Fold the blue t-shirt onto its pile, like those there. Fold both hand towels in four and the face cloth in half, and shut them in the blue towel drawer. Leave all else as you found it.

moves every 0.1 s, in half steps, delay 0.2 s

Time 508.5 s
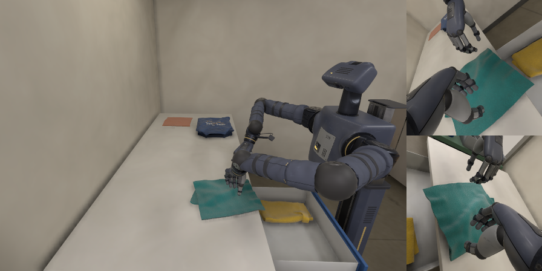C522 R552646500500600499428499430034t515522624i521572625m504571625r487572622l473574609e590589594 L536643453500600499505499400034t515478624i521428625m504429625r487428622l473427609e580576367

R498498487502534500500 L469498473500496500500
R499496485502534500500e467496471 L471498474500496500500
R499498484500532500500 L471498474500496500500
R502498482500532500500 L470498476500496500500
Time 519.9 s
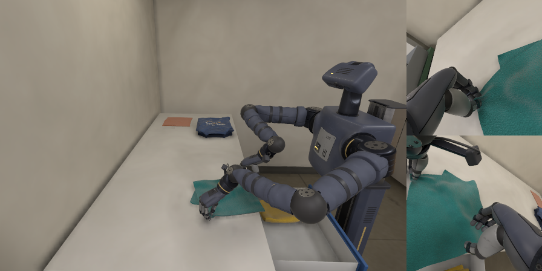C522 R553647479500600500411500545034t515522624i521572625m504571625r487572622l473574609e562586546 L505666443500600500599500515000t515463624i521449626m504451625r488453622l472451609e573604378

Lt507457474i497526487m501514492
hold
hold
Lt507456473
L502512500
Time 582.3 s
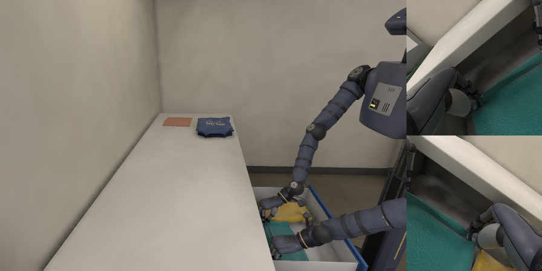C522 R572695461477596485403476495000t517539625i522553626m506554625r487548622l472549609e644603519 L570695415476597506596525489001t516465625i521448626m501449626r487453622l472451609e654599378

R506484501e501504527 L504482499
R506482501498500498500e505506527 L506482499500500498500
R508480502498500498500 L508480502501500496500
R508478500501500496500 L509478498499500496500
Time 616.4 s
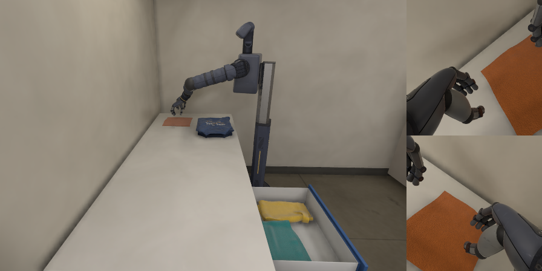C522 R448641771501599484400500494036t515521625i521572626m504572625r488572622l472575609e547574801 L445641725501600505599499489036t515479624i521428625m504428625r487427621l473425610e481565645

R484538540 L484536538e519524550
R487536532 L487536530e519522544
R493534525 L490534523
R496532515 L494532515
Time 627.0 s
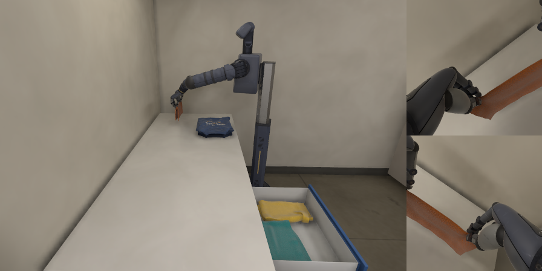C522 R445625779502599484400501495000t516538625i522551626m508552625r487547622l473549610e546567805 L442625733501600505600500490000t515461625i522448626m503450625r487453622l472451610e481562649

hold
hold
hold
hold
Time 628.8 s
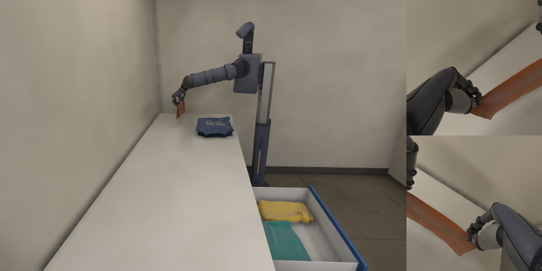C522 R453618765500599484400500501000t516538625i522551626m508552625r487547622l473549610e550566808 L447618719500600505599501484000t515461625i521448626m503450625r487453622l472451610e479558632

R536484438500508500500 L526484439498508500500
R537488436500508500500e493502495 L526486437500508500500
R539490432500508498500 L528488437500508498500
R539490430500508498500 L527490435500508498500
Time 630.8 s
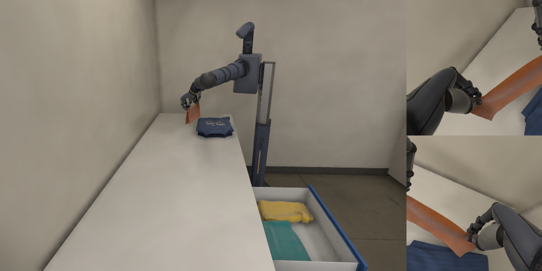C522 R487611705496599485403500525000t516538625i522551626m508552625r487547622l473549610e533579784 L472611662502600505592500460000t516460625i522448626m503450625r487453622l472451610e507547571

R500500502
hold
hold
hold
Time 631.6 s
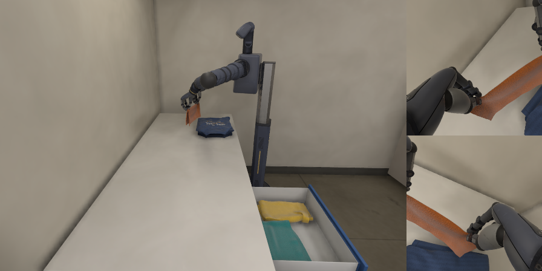C522 R487611705496599485403500525000t516538625i522551626m508552625r487547622l473549610e533579784 L472611662502600505592500460000t516460625i522448626m503450625r487453622l472451610e507547571

hold
hold
hold
hold
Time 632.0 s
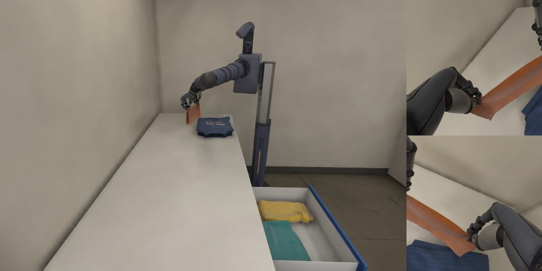C522 R487611705496599485403500525000t516538625i522551626m508552625r487547622l473549610e533579784 L472611662502600505592500460000t516460625i522448626m503450625r487453622l472451610e507547571

hold
hold
hold
hold
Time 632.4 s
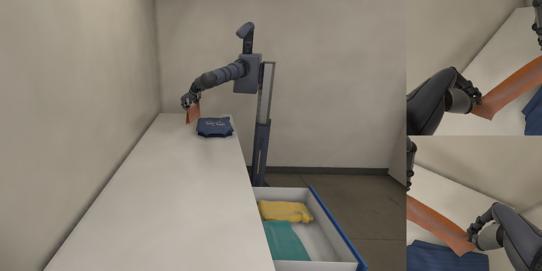C522 R487611705496599485403500525000t516538625i522551626m508552625r487547622l473549610e533579784 L471611662502600505592500460000t516460625i522448626m503450625r487453622l472451610e507547571

hold
hold
hold
hold
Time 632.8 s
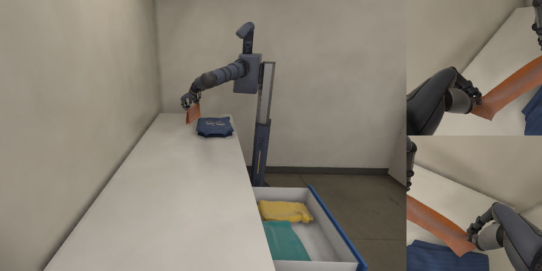C522 R487611705496599485403500525000t516538625i522551626m508552625r487547622l473549610e533579784 L471611662502600505592500460000t516460625i522448626m503450625r487453622l472451610e507547571

hold
hold
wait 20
B498500498
B494500494
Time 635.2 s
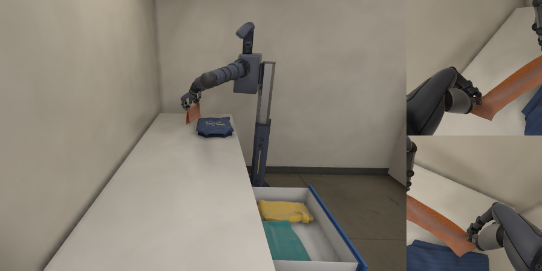C522 R487611705496599485403500525000t516538625i522551626m508552625r487547622l473549610e533579784 L472611662502600505592500460000t516460625i522448626m503450625r487453622l472451610e507547571

B487500488
B480500482
B474501476
B468501471
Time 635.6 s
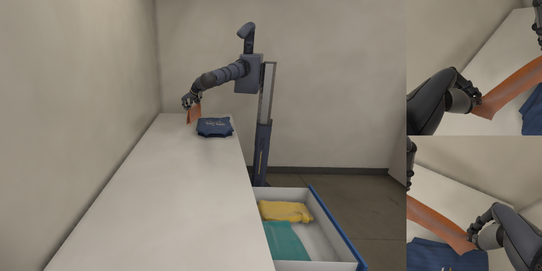C522 R492612707496599485404500528000t516538625i522551626m508552625r487547622l473549610e541579784 L475611664502600504590500457000t516460625i522448626m503450625r487453622l472451610e509547572

R504500501 L502498502 B462501467
B457501462
B452502455
B447503451
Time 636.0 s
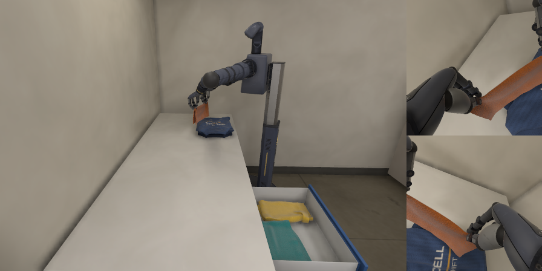C522 R510612712494599486407500538000t516538625i522551626m508552625r487547622l473549610e566579783 L489611671503600504586500448000t516460625i522448626m503450625r487453622l472451610e513547576

B442503448
Rm497487493 B438503446
R502498499 B435503442
L501500497 B432504439
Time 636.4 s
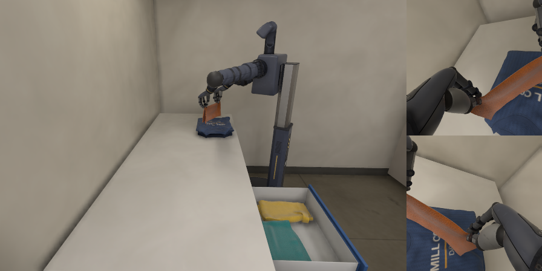C522 R534612715492599487413500550000t516538625i522551626m508552625r487547622l473549610e595579779 L508611678503600504578500437000t516460625i522448626m503451625r487453622l472451610e517547580

B429504436
B428504435
B427505435
B426505434
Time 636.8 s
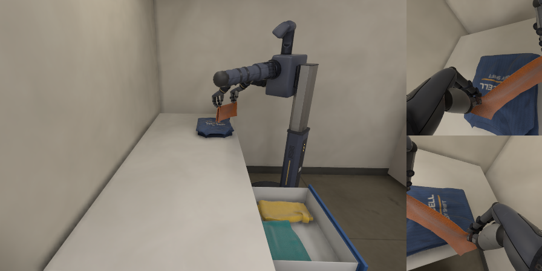C522 R573611714489599489426500567000t515538625i522551626m506552625r487547622l473549610e650579761 L539611682504600503563500422000t516460625i522448626m503451625r487453622l472451610e529547585

B426505435
B427505435
L499500499 B428505436
B430504438
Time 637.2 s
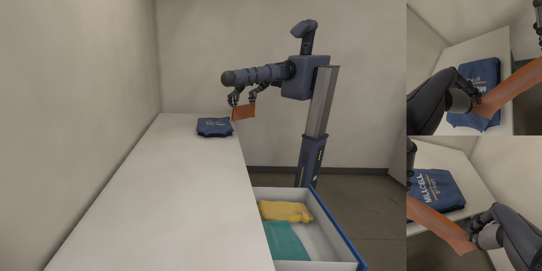C522 R609611704487599491441500581000t515538625i522551626m506552625r487547622l473549610e694579736 L570611680504600502546500411000t516460625i522448626m503451625r487453622l472451610e540547587

B432504441
B435504442
B438504445
B442503449
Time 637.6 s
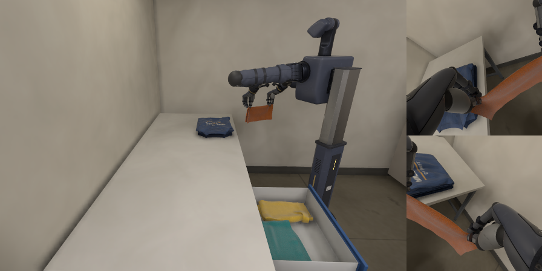C522 R640611689486599494457500590000t515538625i522551626m506552625r487547622l473549610e729579704 L597611673505600501529500404000t516459625i522448626m503451625r487453622l472451610e550547587

B447503454
B452503457
B457502462
R499500502 B462502468
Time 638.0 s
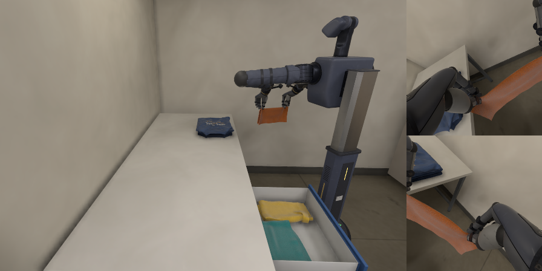C522 R662611673485599496470499596000t515538625i522551626m506552625r487547622l473549610e753579675 L617611664505600501514500401000t516459625i522448626m503451625r487453622l472451610e558547586

R497500501 L497500501 B468502472
B474501478
B480501486
L495502502 B487501491
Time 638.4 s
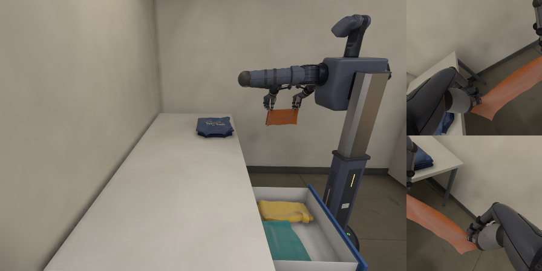C522 R674611662485599497479499598000t515539625i522551626m506552625r487547622l473549610e765579656 L629611657505600500505500400000t516459625i522448626m503451625r487453622l472451610e563547585

B494501495
B495501498
B489501498
B478501499
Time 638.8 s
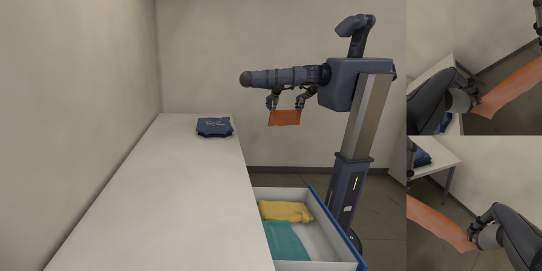C522 R676611659485599497481500598000t515539625i522551626m506552625r487547622l473549610e767579651 L630611654505600500504500400000t516459625i522448626m503451625r487453622l472451610e564547582

B466501502
B456500506
B447500508
B441499507
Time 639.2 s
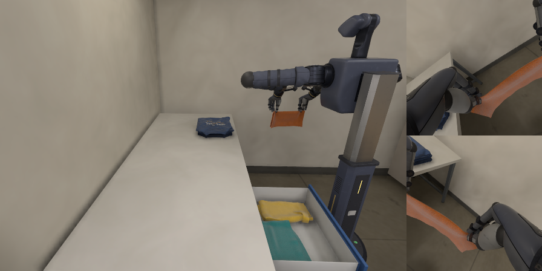C522 R680612646485599497482500598000t515539625i522551626m506552625r487547622l473549610e770579637 L634611642505600500502500400000t516459625i522448626m503451625r487453622l472451610e566547571

B436499507
B434499506
B434499504
B436499504
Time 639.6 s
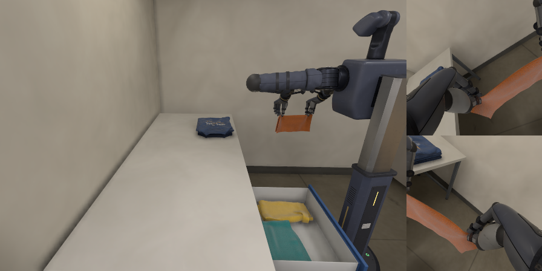C522 R682611619485599497482500598000t515539625i522551626m506552625r487547622l473549610e773579610 L636611615505600500503500400000t516459625i522448626m503451625r487453622l472451610e569547543

R500500500 L500500500 B439499503
B445499503
B453499502
B462499501
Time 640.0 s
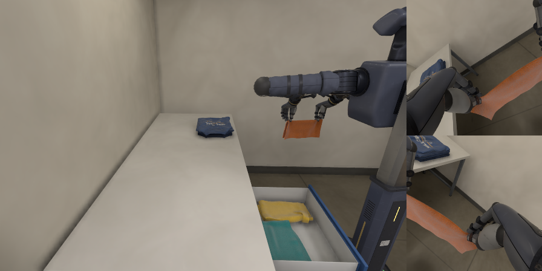C522 R685611595485599498481499598000t515539625i522551626m506552625r487547622l473549610e775579590 L639611591505600500503500400000t516459625i522448626m503451625r487453622l472451610e572547523

B472499500
B484499499
B495499499
B500499503
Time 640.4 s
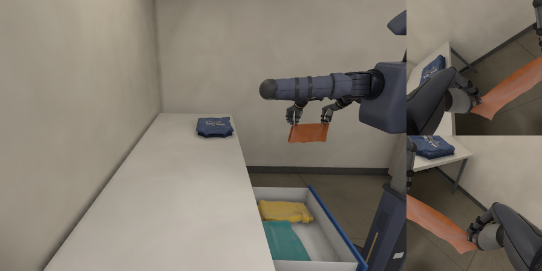C522 R686611580485599498480499598000t515539625i522551626m506552625r487547622l473549610e777579574 L641611575505600501504500400000t516459625i522448626m503451625r487453622l472451610e574547505

B501499510
B500499519
B500499527
L498498493500500500500 B500499535
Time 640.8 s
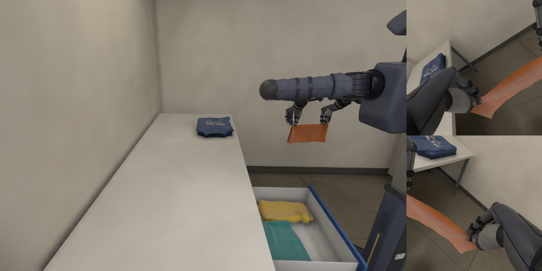C522 R684612581485599497478500598000t515539625i522551626m506552625r487547622l473549610e776579574 L639611575505600500506500400000t516459625i522448626m503451625r487453622l472451610e574547502

L497500497 B500499541
R497500501 B500499548
B500499554
B500499559
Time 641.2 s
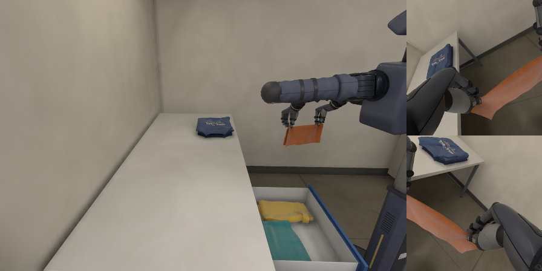C522 R671611575485599495466500594000t515539625i522551626m506552625r487547622l473549610e762579581 L627611563505600501519500402000t516459625i522448626m503451625r487453622l472451610e572547482

B500499564
L499498497 B500499569
B500499574
R500500500 B500499577
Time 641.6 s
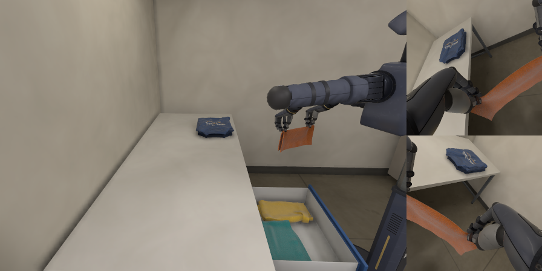C522 R655611567486599493451500587000t515539625i522551626m506552625r487547622l473549610e747579587 L613611548505600501535500406000t516459625i522448626m503451625r487453622l472451610e572547463

B501499579
B501499581
B500499584
L500500497 B500499585
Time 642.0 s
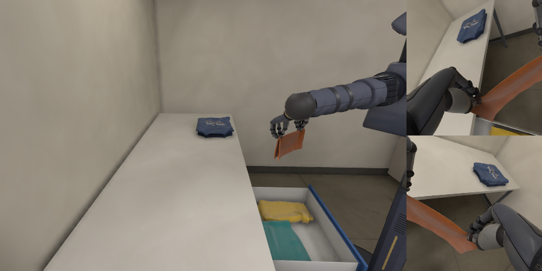C522 R636611551488599490432500574000t515539625i522551626m506552625r487547622l473549610e721579591 L599611523504600503555500417000t516459625i522448626m503451625r487453622l472451610e579547431

B500499585
B501499585
B501499584
B501499582
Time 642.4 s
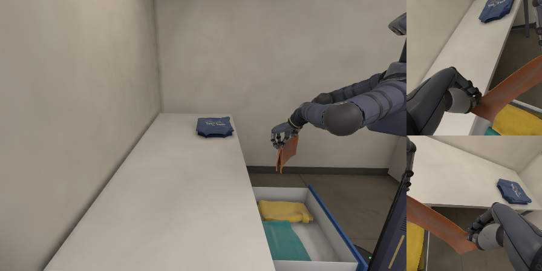C522 R619611529491599487416500554000t515539625i522551626m506552625r487547622l473549610e691579589 L591611492504600504575500433000t516459625i522448626m503450625r487453622l472451610e595547398

B500499580
B500499577
B501499573
B501498568
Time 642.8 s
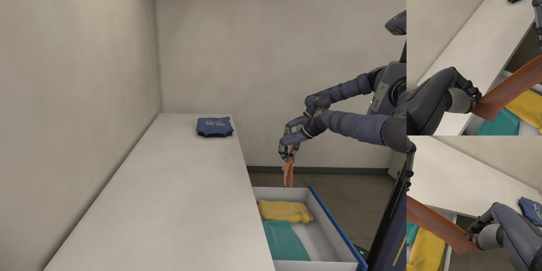C522 R609611504495599485405500532000t515539625i522551626m506552625r487547622l473549610e664579581 L591611462503600504588500453000t515459625i522448626m503450625r487453622l472451610e617547372

L498500502 B501498564
B501498559
B501498553
B501498547
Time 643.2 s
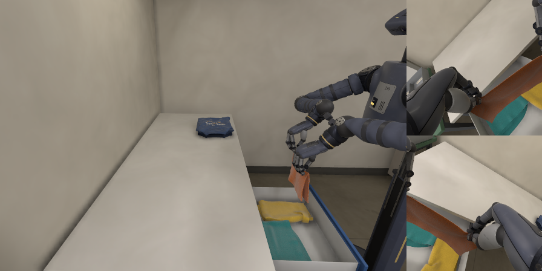C522 R605611481498599485401500511000t515539625i522551626m506552625r487547622l473549610e640579565 L597611435502600505597500474000t515459625i522448626m503450625r487453622l472451610e646547351

L500498502 B501498540
R500500504 B501498534
R499500504 B501498527
L500500502 B501498520
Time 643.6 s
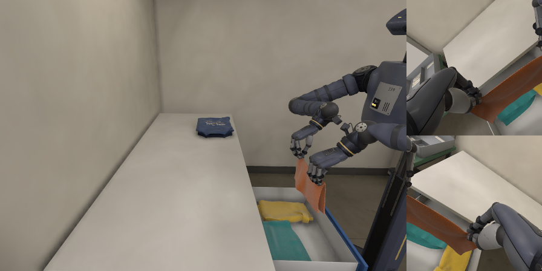C522 R606611467500599485400500498000t515540624i522551626m506552625r487547622l473549610e629579555 L603611421501600505599500486000t515459625i522448626m502450625r487453622l472451610e662547344

B500498513
R502500502
hold
L500500502
